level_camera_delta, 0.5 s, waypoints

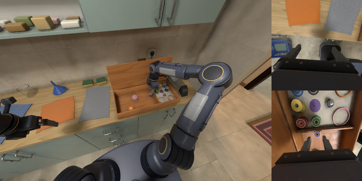R 130 564 502, 0 100 0, 27 0 -96, 40. L -444 435 149, -7 97 25, 96 0 29, 110. Base. Head -16 49. Camera 656, 0 75 66, 100 0 0

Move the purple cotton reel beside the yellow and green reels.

R500553499500500500503 L500500500 B500500500
